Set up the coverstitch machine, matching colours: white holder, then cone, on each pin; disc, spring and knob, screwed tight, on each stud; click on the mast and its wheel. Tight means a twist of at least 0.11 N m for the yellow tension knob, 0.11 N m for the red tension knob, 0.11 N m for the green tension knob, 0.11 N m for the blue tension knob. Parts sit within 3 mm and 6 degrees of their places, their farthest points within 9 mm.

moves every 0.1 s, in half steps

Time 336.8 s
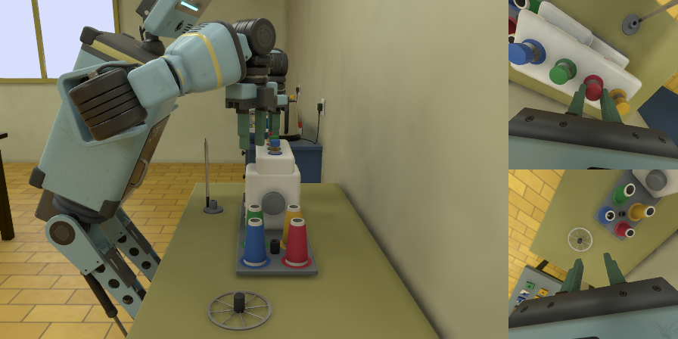C516 R498547466500600500564500577039e440522423 L516563572501600500480500598026e494516646

L500498500500608500500
L500498500500610500500e501502497
L500498500500608500500
L500498500500608500500
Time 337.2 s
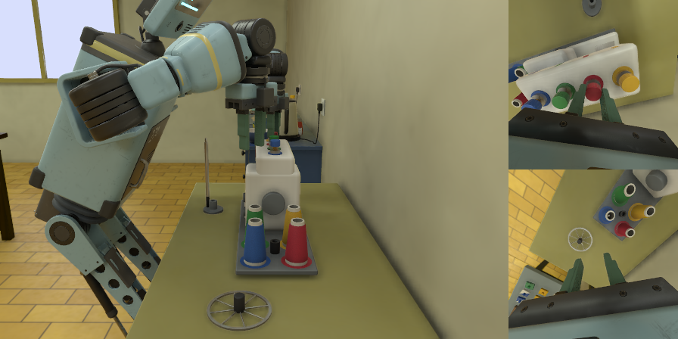C516 R498548465500600500564500577039e440522423 L516563572501600500558499581026e494518646

L500498500500602500500
L500498500500564500500
L500498500500522500500
hold
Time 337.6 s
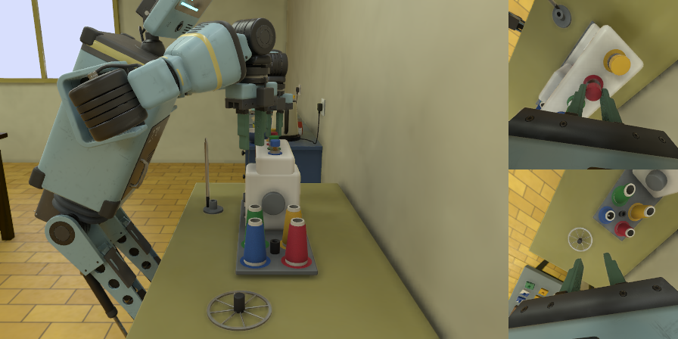C516 R498547466500600500564500577039e440522423 L516563572501600500589499545026e495520646

hold
hold
hold
L501496502
hold
hold
L501496502500500500511
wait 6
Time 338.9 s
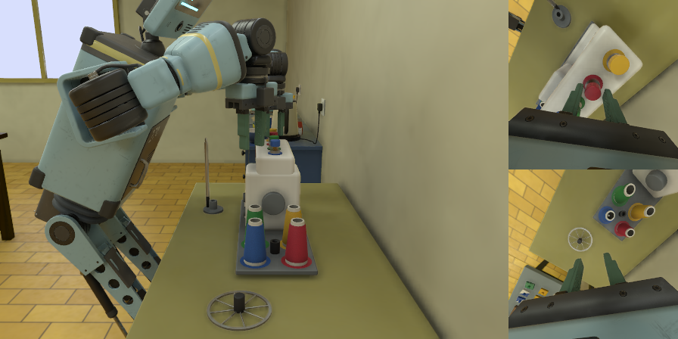C516 R498547466500600500564500577039e440522423 L516563572501600500589499545037e494519646

hold
L499502498500478500500
L499502498500438500500
L500500500500410500500
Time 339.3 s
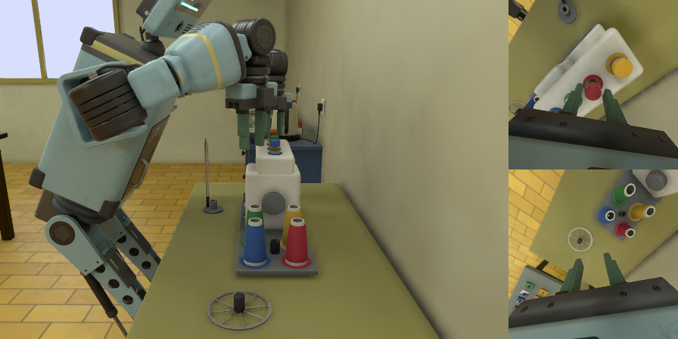C516 R498547466500600500564500577039e440522423 L516563572501600500578499563037e494519646

L500500500500402500500e498486501
L500500500500400500500
L500500500500400500500
L500500500500400500500
